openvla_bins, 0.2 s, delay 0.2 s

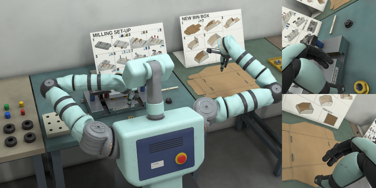R 406 -133 1759, -4 80 60, 43 -53 73, 28, tips 13 19 105, 20 59 105, 6 60 105. L -42 36 1661, -4 79 61, -39 55 -74, 43, tips 13 -14 104, 20 -70 105, 5 -70 105. Base. Camera 1135, 4 -80 -60

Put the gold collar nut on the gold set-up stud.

128 128 128 128 128 128 89 128 128 128 128 128 128 128 128 128 127 135 133 128 128 128 132 128 131 128 129 127 128 128 128 128 128 128 128
